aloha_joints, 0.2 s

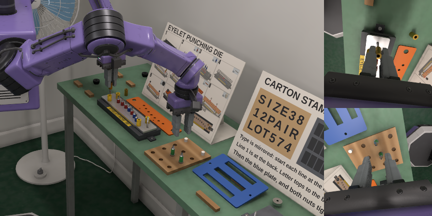R joints 133 32 27 94 -31 -68 -52, 540 -261 127, 0 0 -100, -98 -18 0, 30. L joints 148 6 19 124 -23 -35 -20, 400 154 90, 0 0 -100, 94 33 0, 13. Torso joints 709. Base. Camera 80 -1436 902, 28 83 -49, 96 -27 8
[2.583, 0.111, 0.340, 2.170, -0.400, -0.619, -0.344, 0.14, 2.321, 0.552, 0.467, 1.643, -0.548, -1.183, -0.908, 0.32, 0.709, 0.000, 0.000, 0.000]

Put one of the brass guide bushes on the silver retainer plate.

[2.567, 0.103, 0.334, 2.169, -0.411, -0.599, -0.346, 0.08, 2.321, 0.552, 0.468, 1.642, -0.548, -1.184, -0.908, 0.32, 0.709, 0.000, 0.000, 0.000]
